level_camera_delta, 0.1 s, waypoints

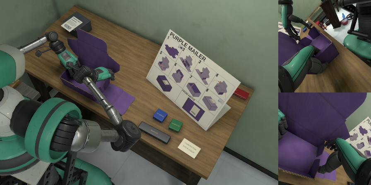R -188 1212 843, 1 100 0, 60 -1 80, 82, tips 14 -2 124, 21 95 126, 3 95 125, -13 95 122, -27 93 108. L -367 1279 949, 0 100 0, -73 0 68, 3, tips 16 -40 123, 21 -60 124, 5 -57 123, -13 -55 120, -27 -58 109. Base. Camera 2103, 0 84 54, 100 0 0

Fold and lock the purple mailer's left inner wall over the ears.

R500504498500501500501t501499501i500501500m500498500r500500500l499503498 L502499497500500500497t500498500i499501500m500501500r500500500l500500500 B500501500
